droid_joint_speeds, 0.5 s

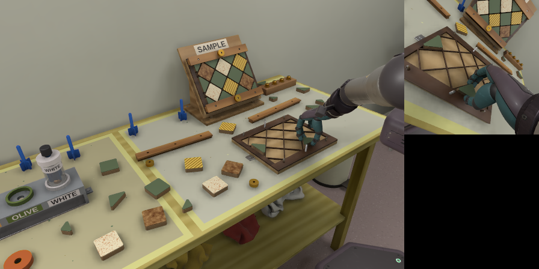R joints -96 79 -60 138 -35 -43 108, 363 153 34, -1 0 -100, 100 6 -1, 28, tips 15 24 125, 24 68 125, 6 67 126, -10 43 56, -22 42 51. Torso joints 724. Base. Camera -203 880 610, 74 -41 -53, -51 -86 -4

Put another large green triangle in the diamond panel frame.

[0.03, -0.24, -0.06, -0.01, -0.25, 0.34, 0.27, 0.51, 0.000, -0.016, 0.000, 0.000, 0.018, 0.000, 0.000, 0.023, 0.000, 0.000, -0.005, 0.016, 0.002, -0.005, 0.013, 0.001, 0.000, 0.000, 0.000]
